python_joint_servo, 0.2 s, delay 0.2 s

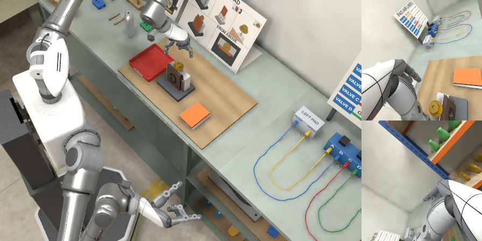R joints -48 51 104 142 -114 73 -54, 262 -568 440, 100 -4 -9, -5 -99 -9, 71, tips 9 -10 133, 16 108 136, 7 47 81, -11 43 71. L joints 97 61 -81 102 -90 55 -150, 604 71 250, 0 0 -100, -81 58 0, 63, tips 10 4 134, 16 -103 136, 7 -47 80, -11 -43 72. Torso joints 710. Base. Camera -17 -951 1677, 28 44 -85, 86 -51 2
right.servo_j([-0.846, 0.893, 1.815, 2.483, -1.983, 1.282, -0.946])
right.gripper.move(0.071)
right.move_thumb(0.009, -0.010, 0.133)
right.move_index(0.016, 0.108, 0.136)
right.move_middle(0.007, 0.047, 0.081)
right.move_ring(-0.011, 0.043, 0.071)
left.servo_j([1.700, 1.065, -1.406, 1.772, -1.578, 0.959, -2.614])
left.gripper.move(0.063)
left.move_thumb(0.010, 0.004, 0.134)
left.move_index(0.016, -0.103, 0.136)
left.move_middle(0.007, -0.047, 0.080)
left.move_ring(-0.011, -0.043, 0.072)
torso.move(0.710)
base.move(0.000, 0.000, 0.000)

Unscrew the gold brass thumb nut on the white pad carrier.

right.move_index(0.016, 0.112, 0.134)
left.servo_j([1.680, 1.063, -1.415, 1.777, -1.605, 0.944, -2.598])
left.gripper.move(0.040)
left.move_thumb(0.013, -0.012, 0.134)
left.move_index(0.016, -0.086, 0.136)
left.move_middle(0.006, -0.047, 0.080)
left.move_ring(-0.010, -0.043, 0.072)
base.move(0.000, 0.000, -0.001)
